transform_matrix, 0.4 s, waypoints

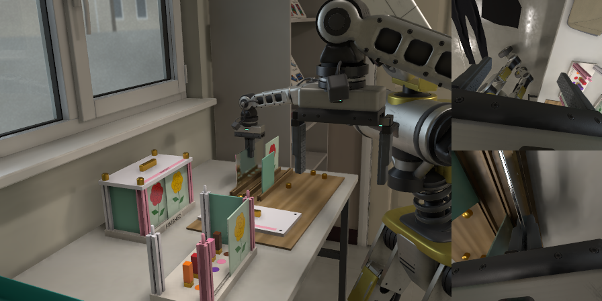R 193 -749 124, 0 -1 -100, 74 -67 0, 4. L 380 300 413, 0 0 -100, 71 -71 0, 110. Base. Camera 686 859 626, -23 -93 -28, -97 25 -4
right matrix: 0.670 0.743 0.000 0.193 0.743 -0.670 -0.006 -0.749 -0.004 0.004 -1.000 0.124; gripper: 0.004
left matrix: 0.706 0.709 -0.003 0.380 0.709 -0.706 0.002 0.300 -0.001 -0.003 -1.000 0.413; gripper: 0.110
base: 0.000 0.000 0.000

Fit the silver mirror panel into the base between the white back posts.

right matrix: 0.669 0.743 0.005 0.198 0.743 -0.669 0.002 -0.742 0.005 0.002 -1.000 0.163; gripper: 0.000
left matrix: 0.706 0.709 -0.003 0.380 0.709 -0.706 0.001 0.301 -0.001 -0.003 -1.000 0.413
